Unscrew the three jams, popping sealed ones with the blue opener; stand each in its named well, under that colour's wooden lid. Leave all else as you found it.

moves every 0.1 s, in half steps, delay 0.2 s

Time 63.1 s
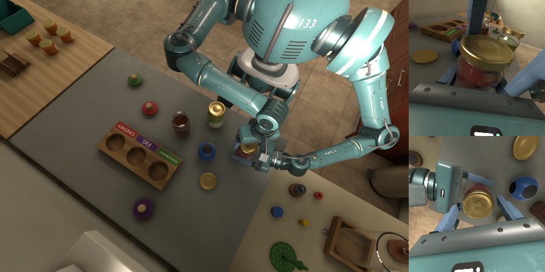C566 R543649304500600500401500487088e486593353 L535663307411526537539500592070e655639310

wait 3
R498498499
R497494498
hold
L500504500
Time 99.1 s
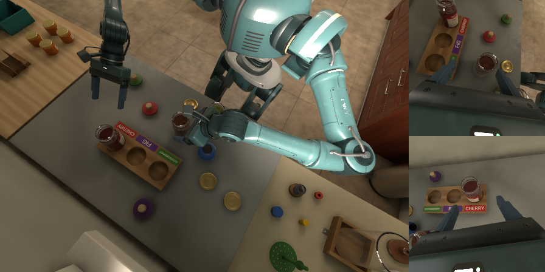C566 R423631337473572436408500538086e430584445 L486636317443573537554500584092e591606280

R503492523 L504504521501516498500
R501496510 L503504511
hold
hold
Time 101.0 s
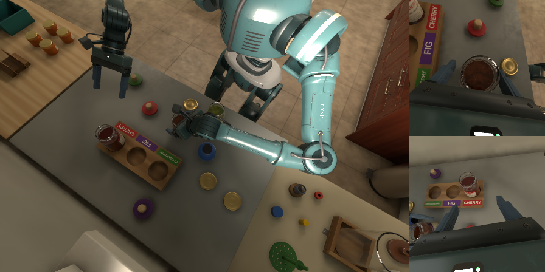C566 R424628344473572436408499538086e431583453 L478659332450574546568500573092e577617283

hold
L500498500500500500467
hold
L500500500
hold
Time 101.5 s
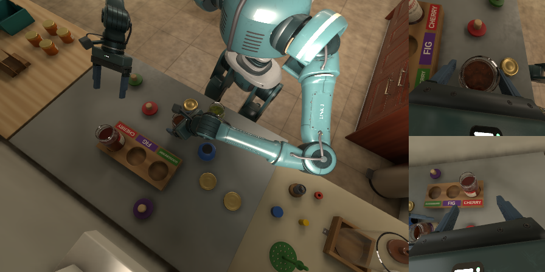C566 R424628344473572436408499538086e431583453 L478659332450574546568500574086e577617283

hold
hold
L499492497
L499476497
L492454493500494500500
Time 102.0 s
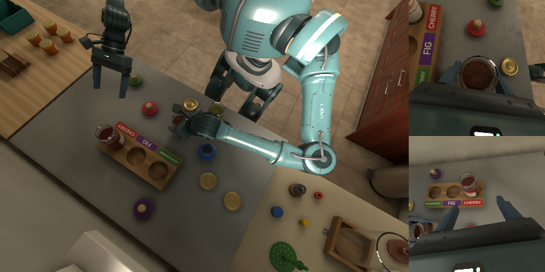C566 R424628344473572436408499538086e431583453 L478659333450574546568500573071e577617283

L483440481500484500500
L474442466499476502500
L469462459499470502500
L465480457500468500500e490484497
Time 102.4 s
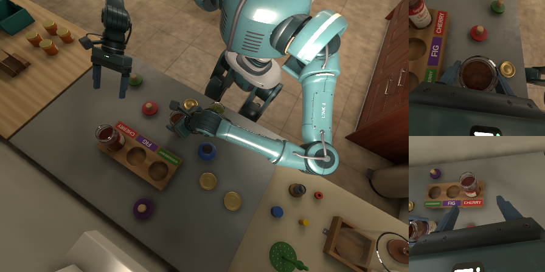C566 R424628344473572436408499538086e431583453 L477653331449574544565500576071e577614282

L465486457502468501500e487488499
L466488455502468501500e487488499
L466488455500466500500e484490500
L471488462500472500500
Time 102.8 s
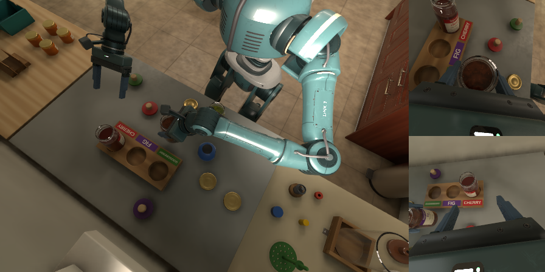C566 R424628344473572436408499538086e431583453 L470646322440574531547500588071e574610282

L481492473499480502500
L490494485499488502500
hold
hold
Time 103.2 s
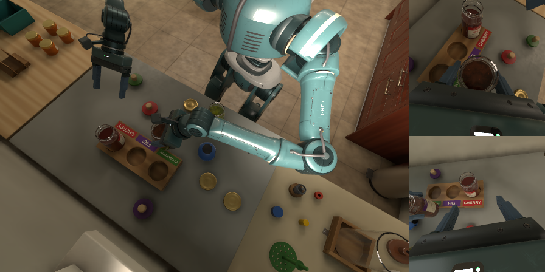C566 R424628344473572436408499538086e431583453 L463644313434573517524500597071e571609282

hold
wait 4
L485498494
L464498486
L439498478
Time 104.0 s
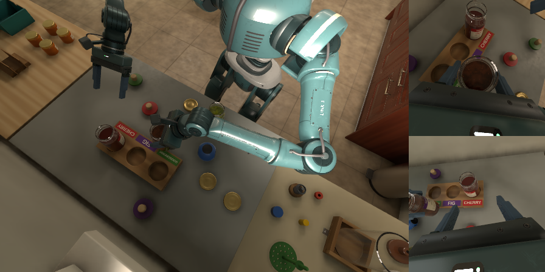C566 R424628344473572436408499538086e431583453 L462644312434573515522500597071e571609282

L418500471498500499500
L408500467
L411504466500498500500
L436524474
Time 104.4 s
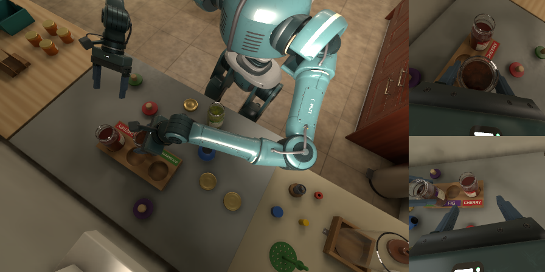C566 R424628344473572436408499539086e431583453 L447645306434574515523500597071e560609285

L462544485
L485548494
L498538499
L502528501
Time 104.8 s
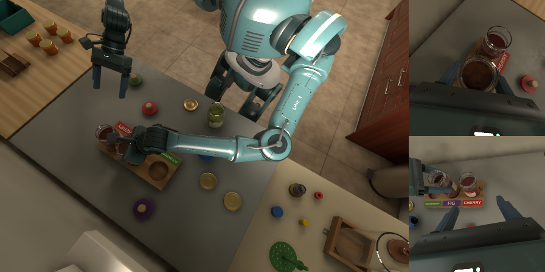C566 R424628344473572436408499538086e431583453 L435652302434574515522500598071e547612291

L502518501
R499500502
hold
hold
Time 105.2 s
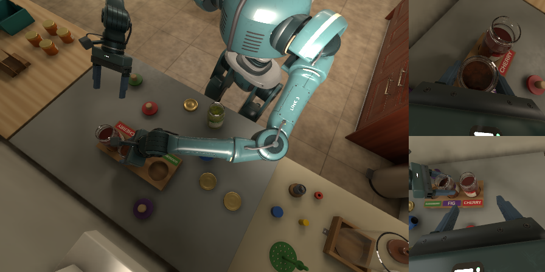C566 R424628344473572436408499538086e431583453 L435657302434573514522501598071e546615292

hold
L500498500500500500500
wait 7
L500500500500500500515
hold
hold
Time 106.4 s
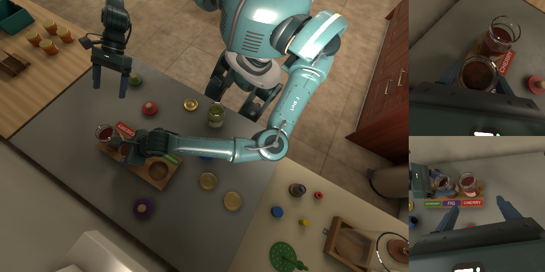C566 R424628344473572436408499538086e431583453 L435657302433573514522501598071e547615292

hold
L503498499
L510488499501500498500
L521472496
